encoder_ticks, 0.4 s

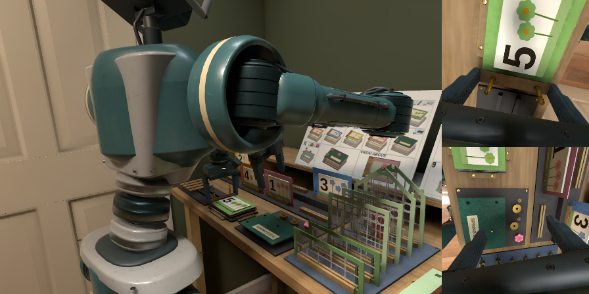R joints 78 24 -87 125 -115 97 8, 354 -38 150, 25 0 -97, 97 1 25, 94. L joints 75 50 -103 117 -111 73 -33, 365 191 32, 0 0 -100, -97 24 0, 104. Torso joints 404. Base. Camera -300 -516 409, 68 71 -20, 71 -70 -7
2932,2320,1054,3467,738,3148,2140,94,2903,2619,874,3381,788,2880,1675,104,404,0,0,2048

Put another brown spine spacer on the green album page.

2932,2320,1054,3468,738,3149,2140,94,2901,2619,872,3381,784,2877,1677,110,404,0,0,2048
